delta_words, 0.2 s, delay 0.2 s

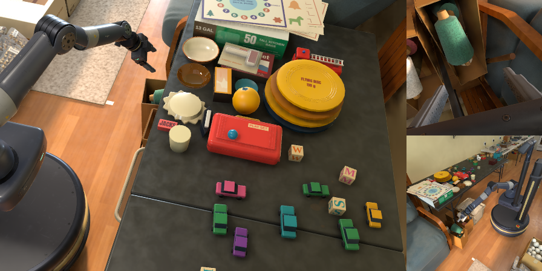R -85 1175 1247, 53 81 24, -4 -26 96, 89. Camera 1683, 9 80 59, 99 -11 0

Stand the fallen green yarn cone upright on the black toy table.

R down 36
